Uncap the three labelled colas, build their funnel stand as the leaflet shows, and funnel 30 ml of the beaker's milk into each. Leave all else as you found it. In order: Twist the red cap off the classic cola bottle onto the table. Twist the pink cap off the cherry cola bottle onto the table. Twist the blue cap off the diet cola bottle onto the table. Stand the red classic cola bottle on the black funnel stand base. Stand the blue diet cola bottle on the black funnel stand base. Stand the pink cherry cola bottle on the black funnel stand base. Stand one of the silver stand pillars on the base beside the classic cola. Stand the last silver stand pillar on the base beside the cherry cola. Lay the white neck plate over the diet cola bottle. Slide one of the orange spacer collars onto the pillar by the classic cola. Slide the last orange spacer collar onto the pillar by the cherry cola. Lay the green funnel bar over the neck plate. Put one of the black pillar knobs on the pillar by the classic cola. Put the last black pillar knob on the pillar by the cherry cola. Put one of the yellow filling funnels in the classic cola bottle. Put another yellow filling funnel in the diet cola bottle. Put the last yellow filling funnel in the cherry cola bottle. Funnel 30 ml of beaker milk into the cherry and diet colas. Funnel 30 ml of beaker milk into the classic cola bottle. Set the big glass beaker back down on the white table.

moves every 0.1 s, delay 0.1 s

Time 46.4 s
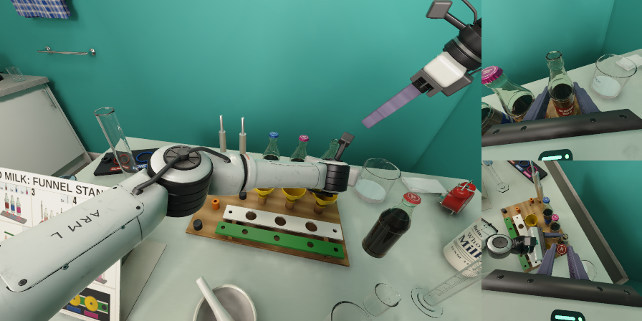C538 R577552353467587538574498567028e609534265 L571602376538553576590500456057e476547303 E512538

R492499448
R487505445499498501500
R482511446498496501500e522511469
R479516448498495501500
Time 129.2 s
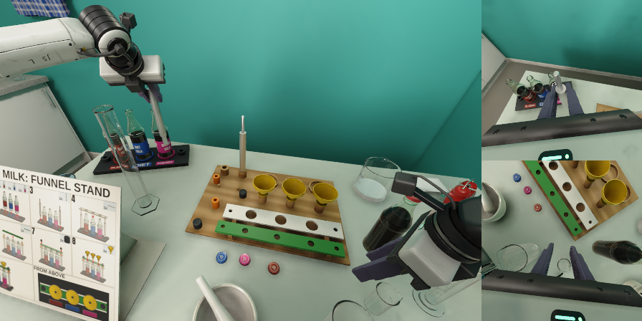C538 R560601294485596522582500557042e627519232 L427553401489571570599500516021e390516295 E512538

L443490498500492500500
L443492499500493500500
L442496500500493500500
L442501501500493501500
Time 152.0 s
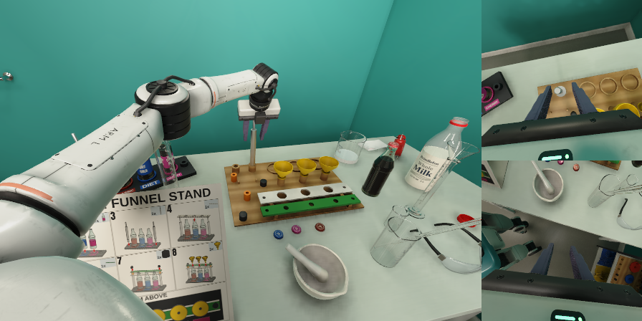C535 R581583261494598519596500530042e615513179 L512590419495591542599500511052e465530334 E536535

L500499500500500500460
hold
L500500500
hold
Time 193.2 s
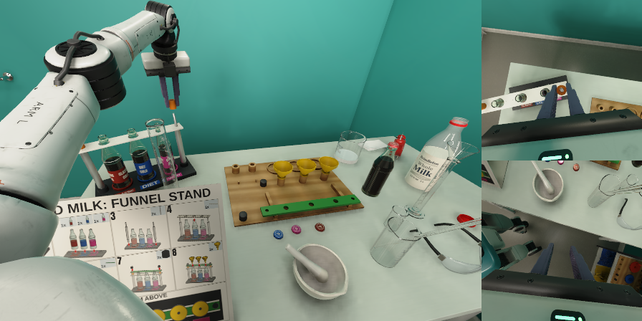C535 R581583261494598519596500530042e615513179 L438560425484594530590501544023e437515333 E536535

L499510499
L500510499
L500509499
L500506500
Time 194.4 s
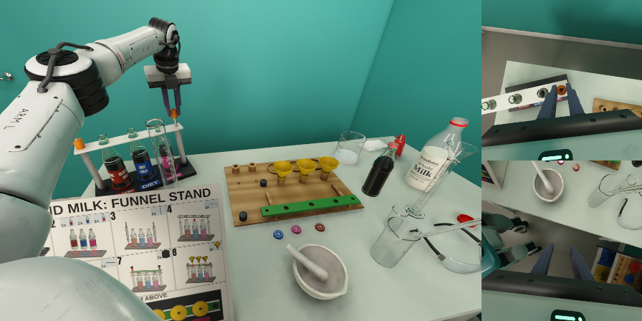C535 R581583261494598519596500530042e615513179 L438569425484594530590501544023e430519333 E536535

L500518500
L500516500
L500511500e496501498
L500505500500500500514
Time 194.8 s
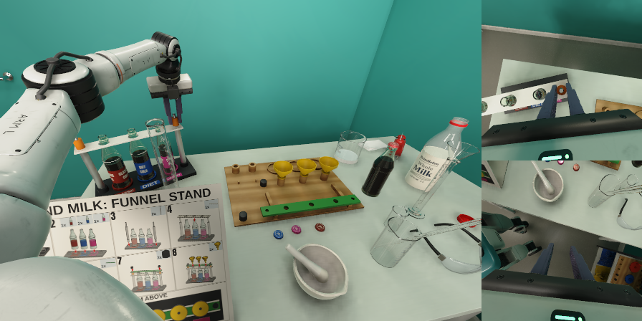C535 R581583261494598519596500530042e615513179 L438576425484594530590501544023e428521333 E536535

L500501500
hold
hold
hold
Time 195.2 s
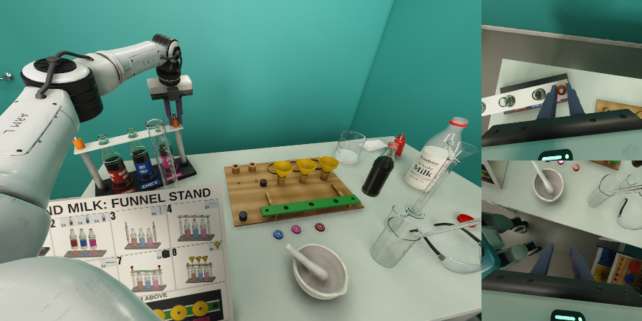C535 R581583261494598519596500530042e615513179 L438576425484594530590501544037e428521333 E536535

L500501500
hold
hold
hold
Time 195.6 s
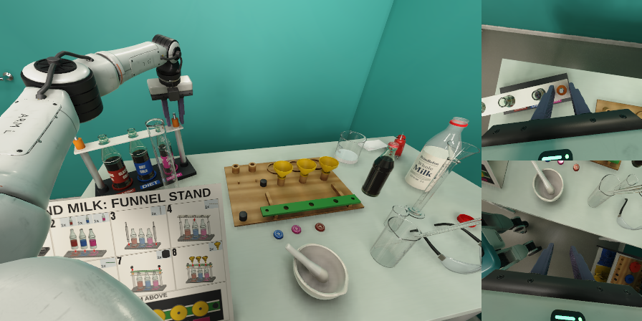C535 R581583261494598519596500530042e615513179 L438577425484594530590501544037e428521333 E536535

L501495499
L502490497
L504482494
L504476491
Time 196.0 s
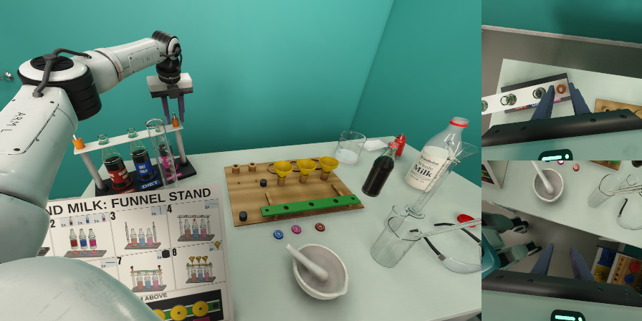C535 R581583261494598519596500530042e615513179 L439572424484594530590501544037e427519332 E536535

L507479487499500499500
L512487481496500498516
L523500470491499495500
L534510460487497493500
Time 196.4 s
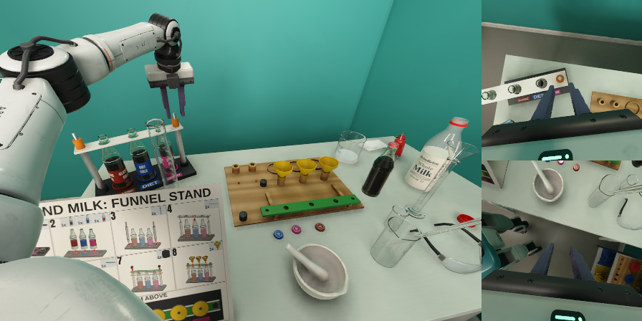C535 R581583261494598519596500530042e615513179 L445567415488596524589500545037e424516331 E536535

L541515457486495492500
L545515457485493492500
L548515459485492491500e510502504
L551515463486490491500
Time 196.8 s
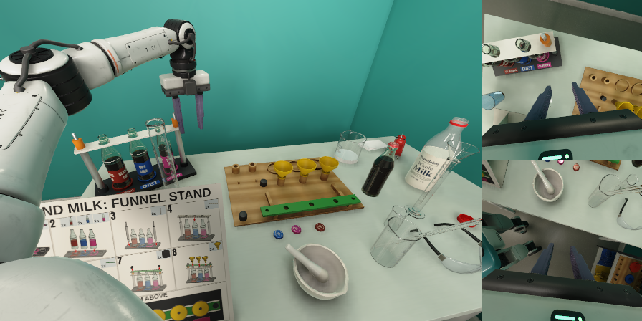C535 R581583261494598519596500530042e615513179 L464573396498600502585500553053e426517332 E536535

L553515466488488491500
L554515469489486490500
L555514472490485490500
L556514475491483490500
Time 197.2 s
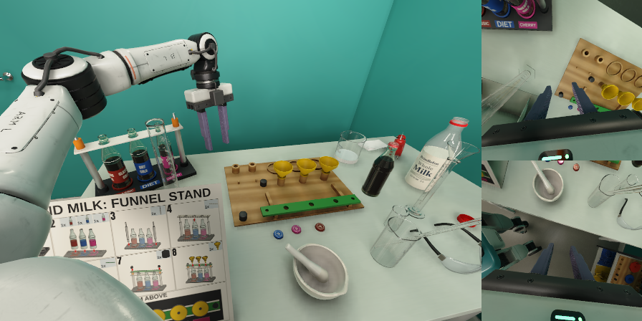C535 R581583261494598519596500530042e615513179 L488579381513598487572500569053e430521334 E536535

L557515478492481491500e510506503
L557516481494480491500e509505503
L557517483496479492500e510507504
L557519485497478492500e511507504
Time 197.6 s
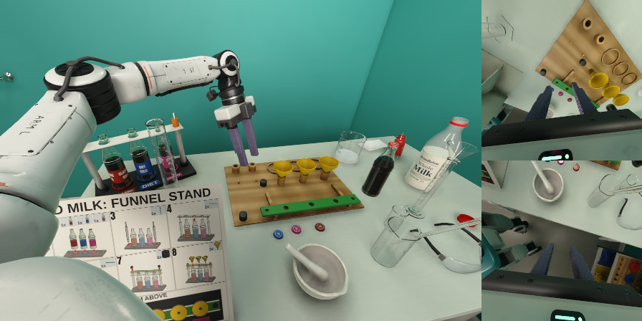C535 R581583261494598519596500530042e615513179 L513586372529594484548500588053e435524335 E536535

L556521487498477493500
L555522489499476494500
L553525490500476496500
L551528490500476497500
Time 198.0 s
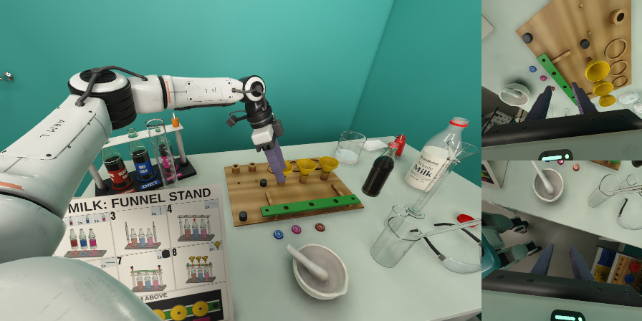C535 R581583261494598519596500530042e615513179 L537596366540591494514500599053e443526336 E536535

L547532491500478498500
L540533494501481499500
L527527497501488500500e529504498
L515518500501495500500e518503498
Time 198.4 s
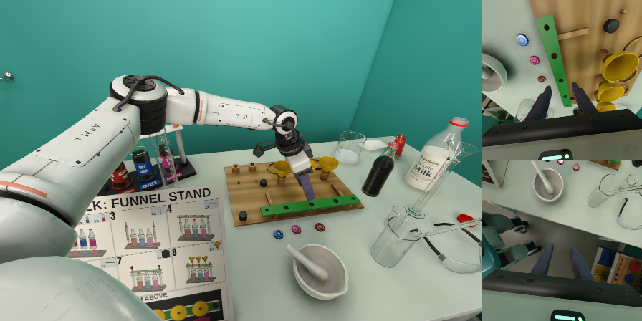C535 R581583261494598519596500530042e615513179 L554610362541591505487501599053e457528336 E536535

L506509502501498499500
hold
hold
hold
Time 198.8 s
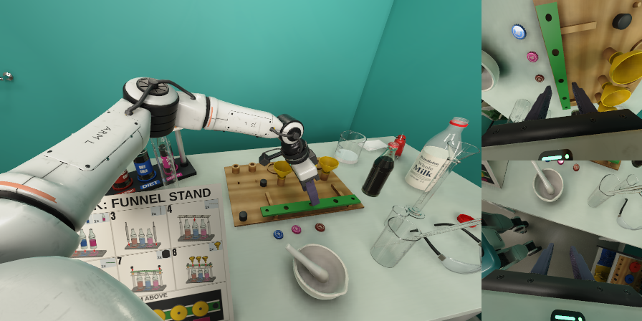C535 R581583261494598519596500530042e615513179 L555612363542591506485500599053e459529335 E536535

hold
L502503500
L504508501
L506516502
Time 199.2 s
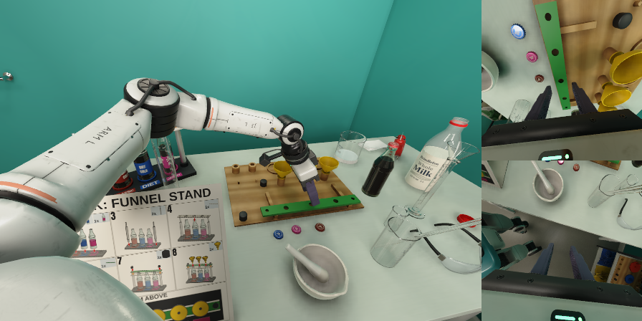C535 R581583261494598519596500530042e615513179 L556614363542591506485500599053e460530335 E536535

L508521503501499500500
L509522502
L509518502
L506512501
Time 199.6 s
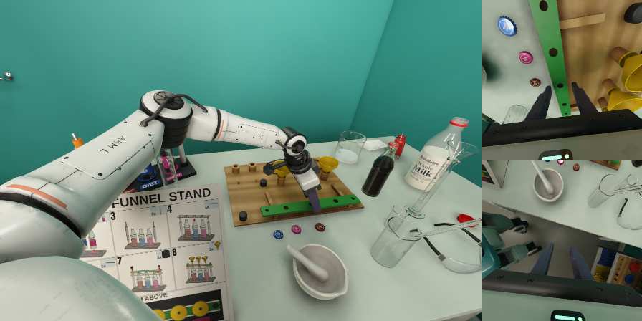C535 R581583261494598519596500530042e615513179 L560622364542591507484500599053e466536334 E536535

L503506501
L501502501500500500500
hold
hold
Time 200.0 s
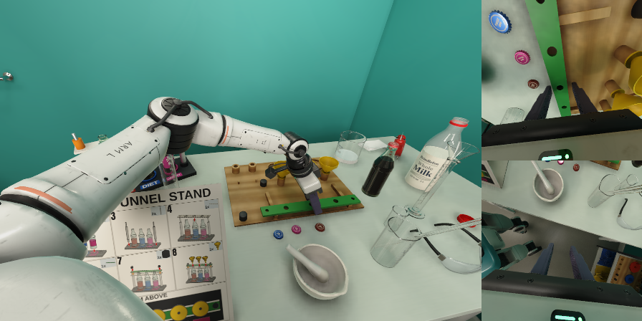C535 R581583261494598519596500530042e615513179 L561624364542591507484500599053e467537334 E536535

L500500500500500500473
hold
hold
hold
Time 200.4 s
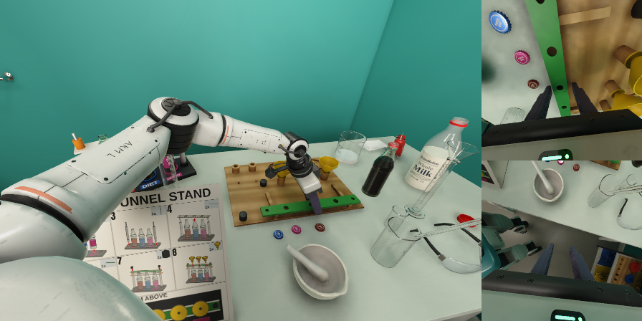C535 R581583261494598519596500530042e615513179 L561624364542591507485500599035e467537334 E536535

hold
hold
hold
hold
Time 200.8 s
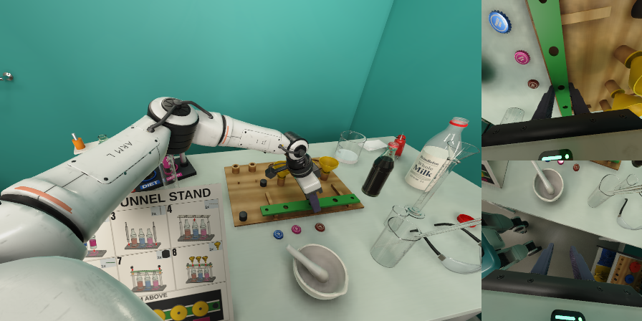C535 R581583261494598519596500530042e615513179 L561624364542591507484500599035e467537334 E536535

L498496499
L496490499
L492481499
L488474499
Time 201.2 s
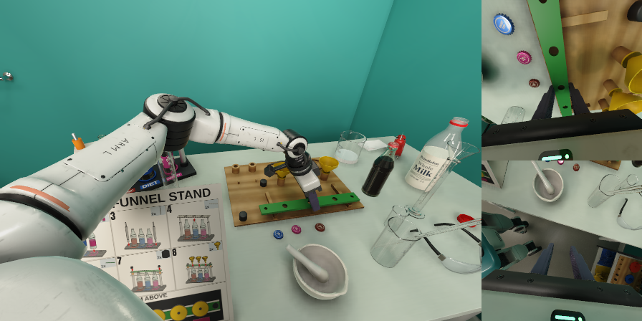C535 R581583261494598519596500530042e615513179 L559620364542591507484499599035e464534335 E536535

L482470503500499500500
L477468508500497500500
L468467516499496500500
L460466522499495500500e465482499
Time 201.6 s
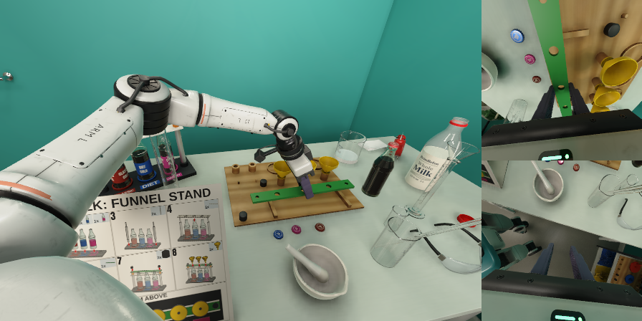C535 R581583261494598519596500530042e615513179 L548606368542590509480499598035e452526336 E536535

L455466524500494500500
L454467523500494501500
L453469522500495501500
L453471522500495501500
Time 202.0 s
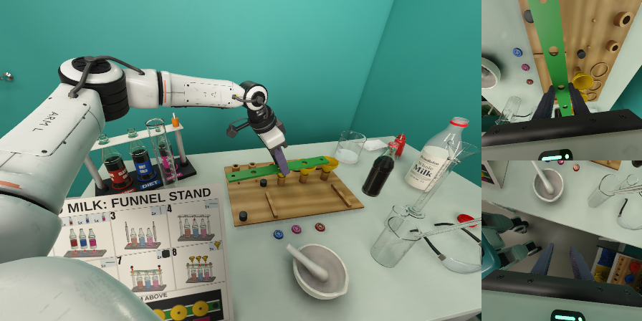C535 R581583261494598519596500530042e615513179 L528591378541590513472499596035e435520334 E536535

L451472521500496500500
L450472520500496500500
L449473519500496500500
L449475518500496501500e473498489
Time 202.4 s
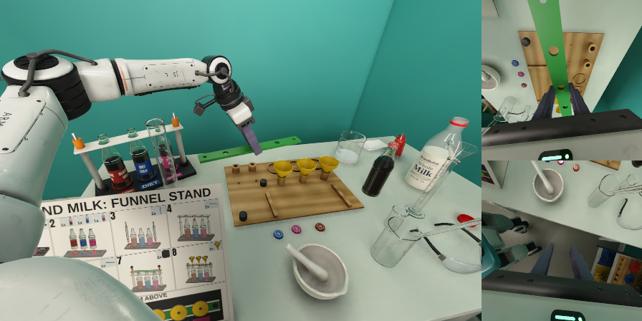C535 R581583261494598519596500530042e615513179 L506579387540590515466499594035e420520330 E536535

L448477517500496501500e476497489
L446478516500497500500e476501489
L445479515500497500500e479502490
L445480514500497501500
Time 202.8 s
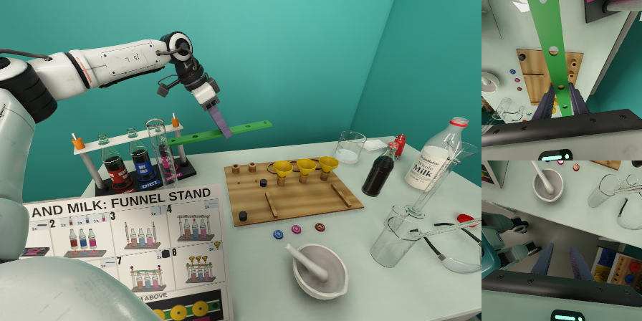C535 R581583261494598519596500530042e615513179 L482569395539590517461500592035e409520325 E536535

L445482513500497501500
L444483512500497500500
L442485511500497500500
L441488510500497501500
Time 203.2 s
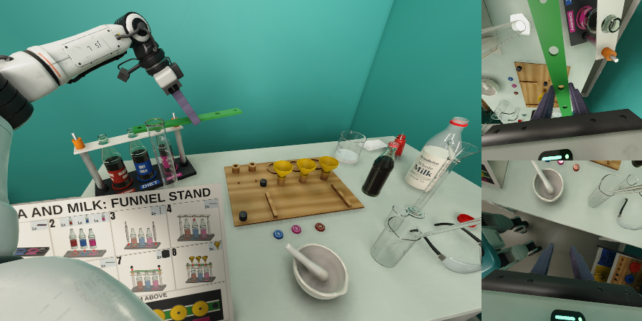C535 R581583261494598519596500530042e615513179 L457561401539590518457500590035e403522322 E536535

L442489509500497501500
L442492508500497501500
L441495507500497501500
L440498507500497501500
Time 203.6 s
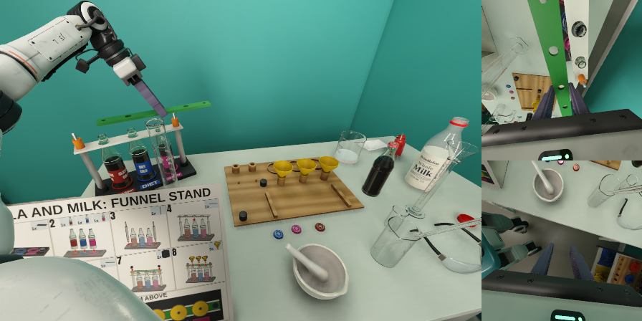C535 R581583261494598519596500530042e615513179 L431558404538590520454500589035e400522320 E536535

L444504506500496501500
L451510505500496501500
L468512503500497501500
L486511502
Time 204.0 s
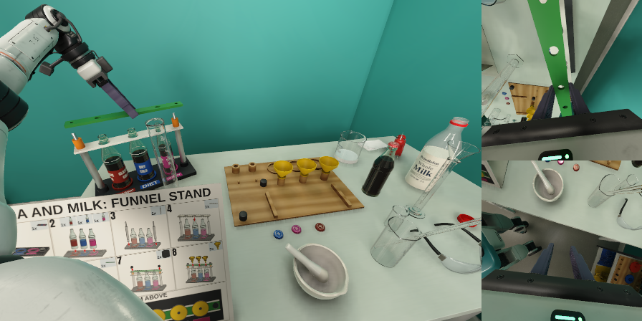C535 R581583261494598519596500530042e615513179 L410561406537590521450501586035e403521322 E536535

L496507502
hold
hold
L500499500
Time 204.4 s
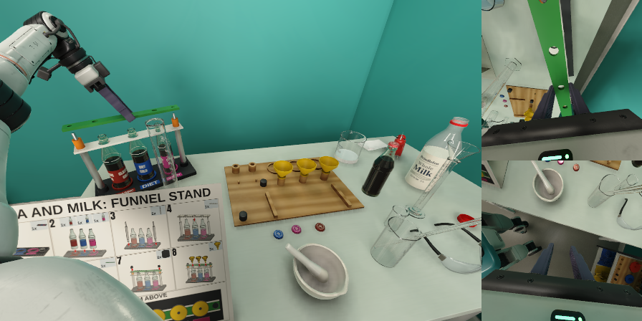C535 R581583261494598519596500530042e615513179 L409563407536591521449500586035e403522322 E536535

hold
hold
L500502500
L500504500
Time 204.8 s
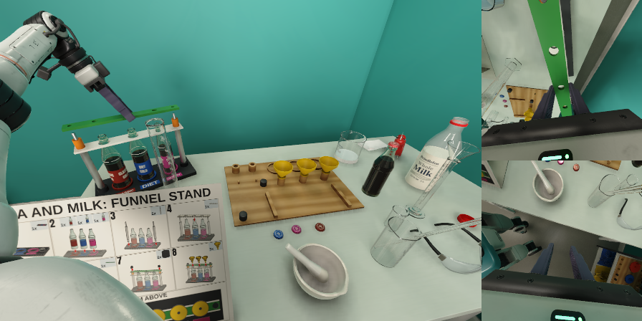C535 R581583261494598519596500530042e615513179 L409563407536591521449500586035e403522322 E536535

L499507500
L499508500
L500508500
L500507499
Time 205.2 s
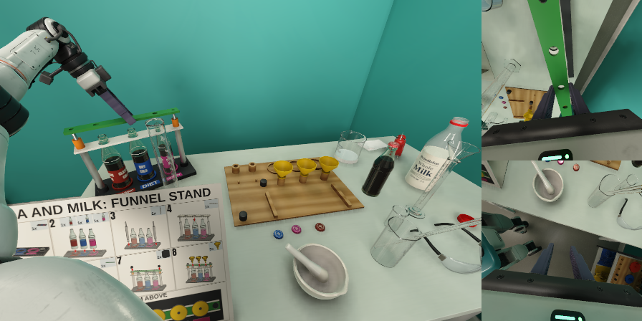C535 R581583261494598519596500530042e615513179 L409567407536591521449500586035e401524321 E536535

L500505499
L500503500
hold
hold
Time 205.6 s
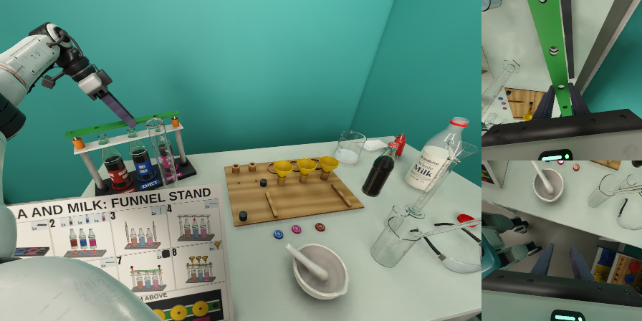C535 R581583261494598519596500530042e615513179 L409568407536591522449500586035e400525321 E536535

L500500500
hold
hold
hold
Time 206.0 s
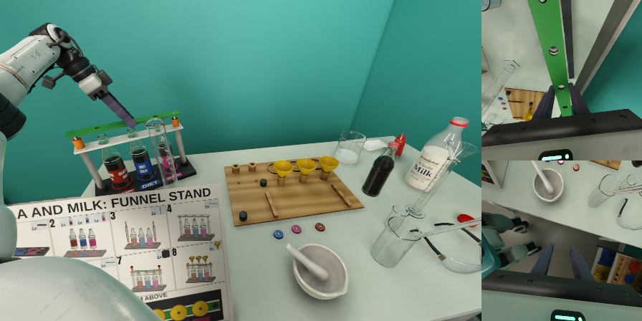C535 R581583261494598519596500530042e615513179 L409569407536591522449500586035e400525321 E536535

L500504500e496500495
L500509500e495502494
L500509500
L500507500500500500515
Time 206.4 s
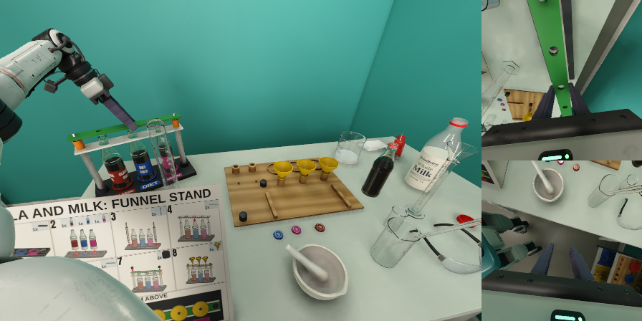C535 R581583261494598519596500530042e616513179 L409572407536591522449500586035e399526320 E536535

hold
hold
hold
hold
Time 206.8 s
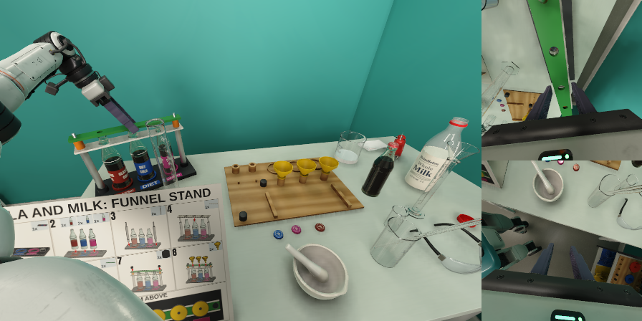C535 R581583261494598519596500530042e615513179 L409573407536591522449500586050e398526320 E536535

hold
L498496499
L496490497
L493482495
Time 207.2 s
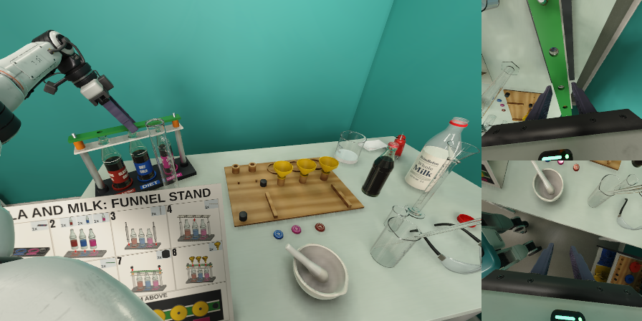C535 R581583261494598519596500530042e615513179 L408571406536591522449500586050e398526319 E536535

L491476494
L495475494
L504480495499501502496
L524491497497504505500
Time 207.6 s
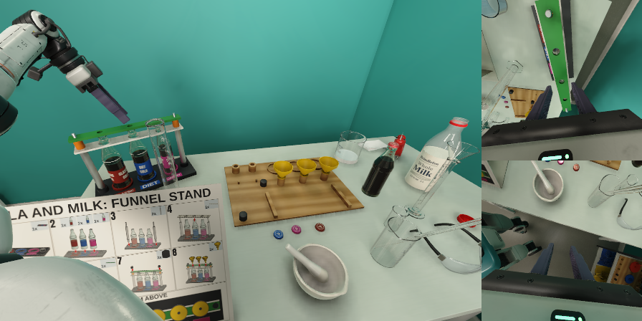C535 R581583261494598519596500530042e615513179 L406561404536591521449500586050e400522320 E536535

L543500498496506507500
L554508497495506508500
L556512495495506509500
L556515493495507509500e516493508
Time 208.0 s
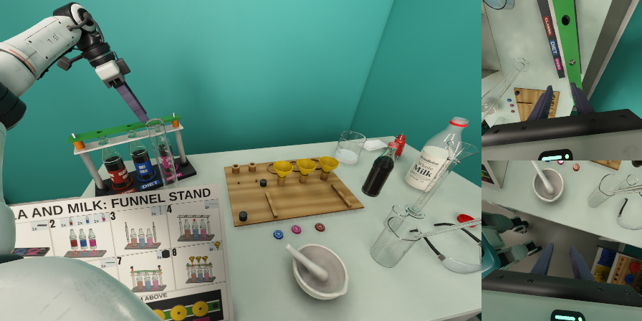C535 R581583261494598519596500530042e615513179 L428563402524596512458499591046e404521322 E536535

L555518491496507509500
L554520489496506509500
L552522487496506510500
L551524485496507510500
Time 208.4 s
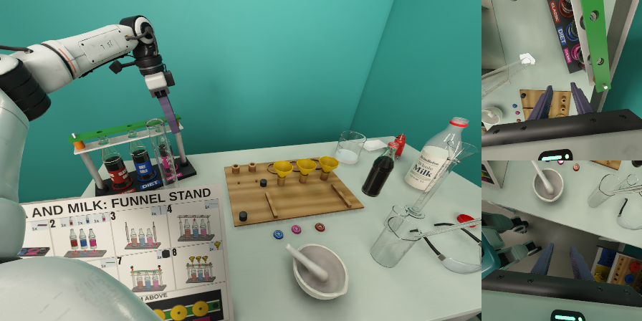C535 R581583261494598519596500530042e615513179 L452572397510599504467499594046e413518327 E536535

L549525482496507509500
L547526479497508509500
L545527477498508510500e531496509
L544529475498507510500
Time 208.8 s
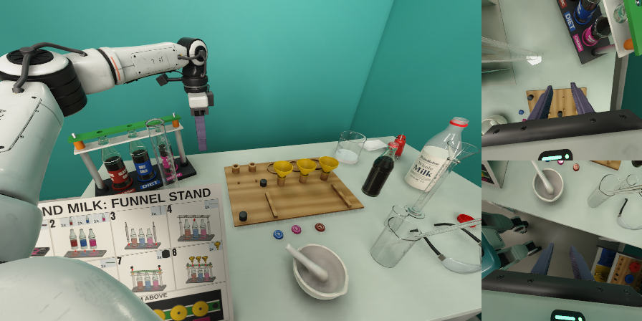C535 R581583261494598519596500530042e615513179 L473584387494600500478499598046e427517332 E536535

L542529473498508509500
L540530471498508509500
L537531469498508509500
L535532466499509508500
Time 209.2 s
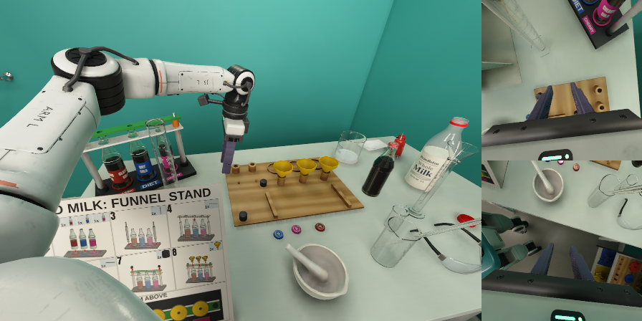C535 R581583261494598519596500530042e615513179 L491597374479598499490499600046e443519335 E536535

L532531464499509508500
L527530463499508507500e533506500
L522528465500507506500
L514519476500505504500
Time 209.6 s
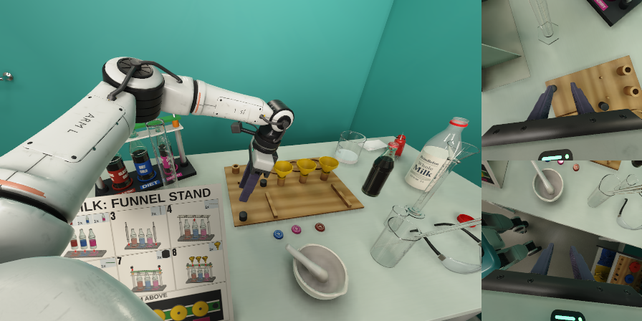C535 R581583261494598519596500530042e615513179 L503611358467594502503499600046e457522335 E536535

L507510487500503502500
L502504495
hold
hold
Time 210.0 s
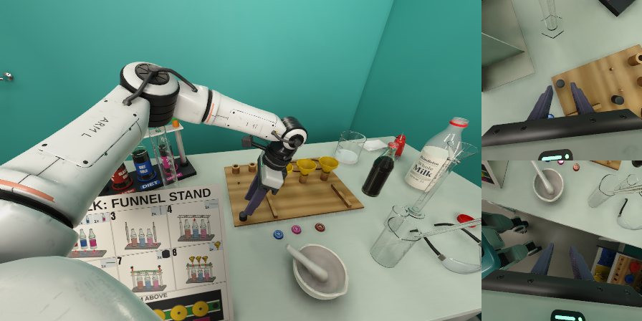C535 R581583261494598519596500530042e615513179 L504614354465594503506499600046e460523334 E536535

hold
hold
L499503500
L497508500
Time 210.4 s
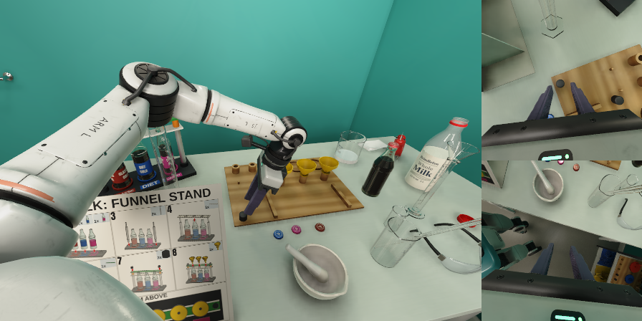C535 R581583261494598519596500530042e615513179 L504614355466594503506499600046e460523334 E536535

L494515499499501500500
L492519499
L492520499499500499500
L494517500
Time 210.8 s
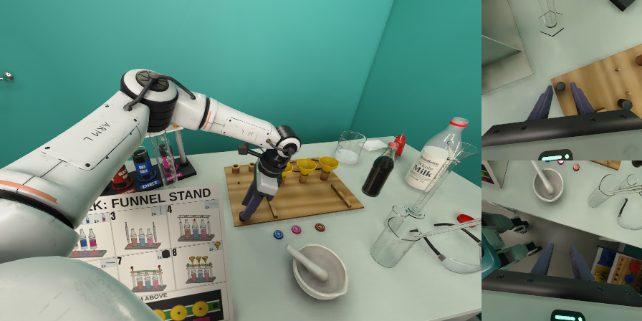C535 R581583261494598519596500530042e615513179 L501622354466594502506501600046e458527335 E536535

L496512500
L498506500
L499502500
hold
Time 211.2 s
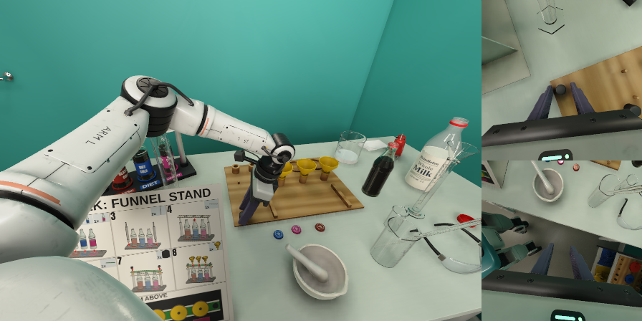C535 R581583261494598519596500530042e615513179 L500625354466594502506501600046e458529336 E536535

hold
L501500500500500500467
hold
hold
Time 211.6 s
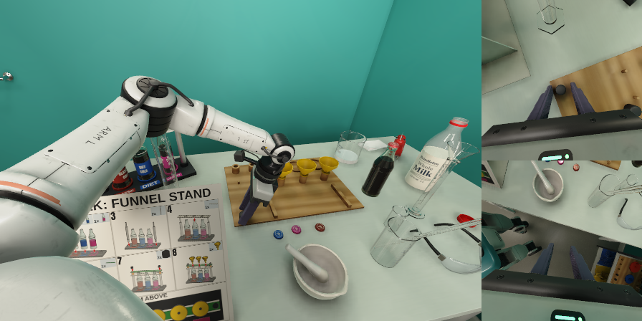C535 R581583261494598519596500530042e615513179 L500625354466594502506501600046e458529336 E536535

hold
hold
hold
hold
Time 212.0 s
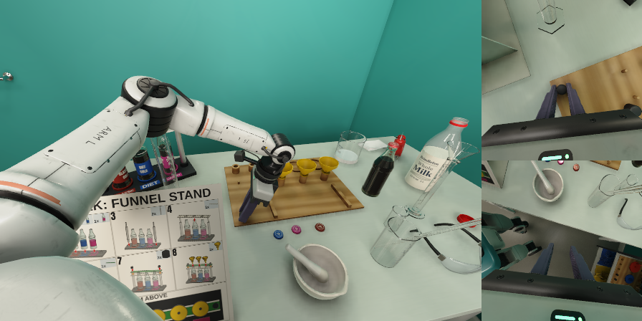C535 R581583261494598519596500530042e615513179 L500625354466594502506501600024e458529336 E536535

hold
L500495500
L499490500
L498483503
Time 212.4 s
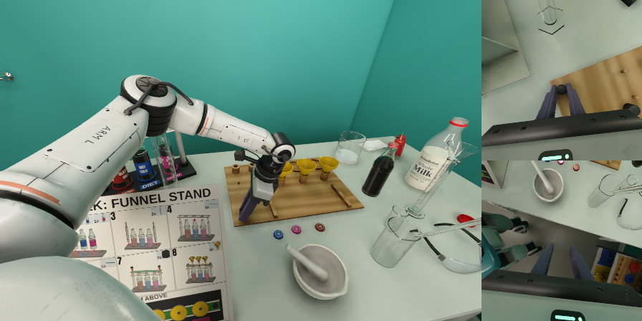C535 R581583261494598519596500530042e615513179 L500623354466594502506500600024e457527335 E536535

L495478508500499500500
L485475520500497500500
L475474531500497501500
L469473535500498501500
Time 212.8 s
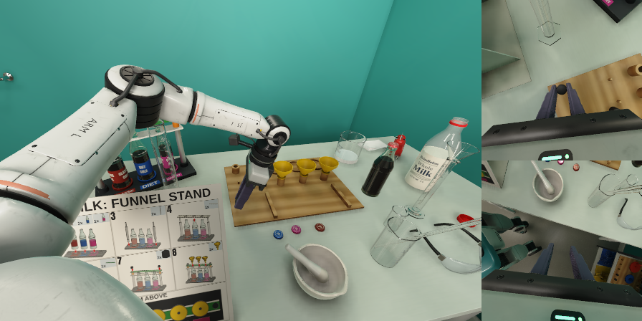C535 R581583261494598519596500530042e615513179 L494612363466594501503501600024e451523336 E536535

L465471535e479489498
L462470533e478488497
L460470530e477489496
L459470527
